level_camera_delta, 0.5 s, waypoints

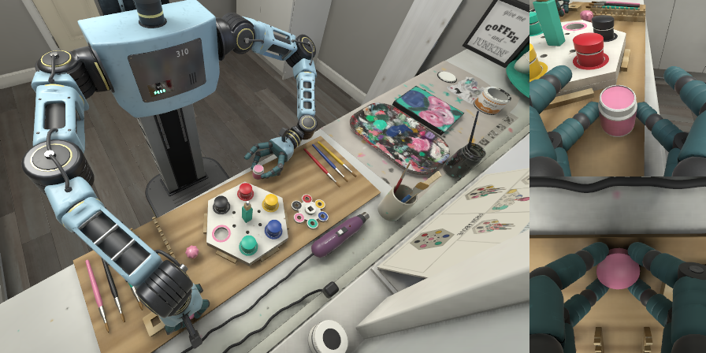R -129 696 107, 0 100 0, -82 0 -57, 15, tips 19 -15 131, 19 16 131, -19 17 131, -19 -16 131. L 31 671 516, -71 21 -67, -69 0 73, 77, tips 19 47 131, 19 -47 131, -19 -23 131, -19 23 131. Base. Camera 720, 6 81 58, 100 -7 0

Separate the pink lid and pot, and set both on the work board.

R501501500500500500508t500495500i500505500m500505500r500496500 L500503500500500500509t500505500i500495500m500495500r500505500 B500500500
